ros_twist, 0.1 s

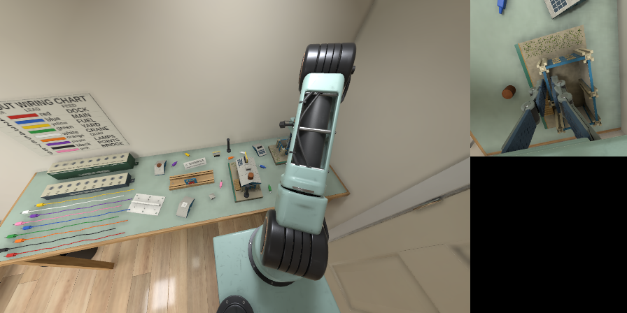R 498 -294 77, 0 0 -100, 100 0 0, 13. Base. Head -11 52. Camera -6 120 741, 60 -12 -79, -20 -98 0

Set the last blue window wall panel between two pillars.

twist: {linear: {x: 0.000, y: 0.000, z: 0.000}, angular: {x: 0.00, y: 0.00, z: 0.00}}
gripper: {position: 0.016}
cmd_vel: {linear: {x: 0.000, y: 0.000}, angular: {z: 0.00}}
head: {pan: 0.00, tilt: 0.00}
